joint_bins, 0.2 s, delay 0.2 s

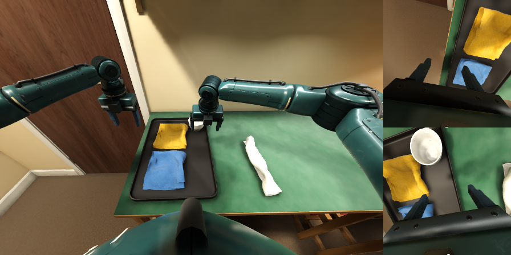R joints 91 21 -95 86 79 -80 -113, 538 -59 926, 23 0 -97, -1 -100 0, 97. L joints 89 45 -83 86 88 -97 -140, 519 256 970, -1 2 -100, -1 -100 -2, 75. Torso joints 374. Base. Head 0 42. Camera 113 0 1309, 74 0 -67, 0 -100 0

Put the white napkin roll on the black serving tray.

128 140 132 152 139 119 139 209 126 110 128 118 124 130 136 175 128 128 128 128 128 128
